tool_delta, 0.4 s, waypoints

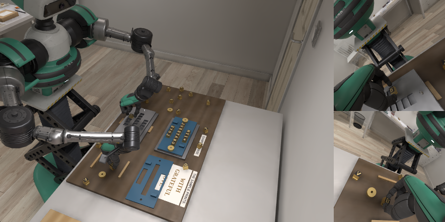R -179 791 647, 0 100 0, -75 0 66, 2, tips 15 34 124, 16 59 125, 7 43 70, -9 40 62, -21 40 56. L -137 780 926, -1 100 0, 94 1 -33, 10, tips 15 -29 124, 15 -65 126, 6 -42 69, -10 -40 61, -22 -40 56. Base. Camera 832, 2 63 77, 100 -3 0

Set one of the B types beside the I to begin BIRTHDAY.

R473514453500499500498t501511497i502490497m500500496r500500496l500500498 L535502474500500515499t500500500i500501500m500500503r500501504l500500503 B500500500
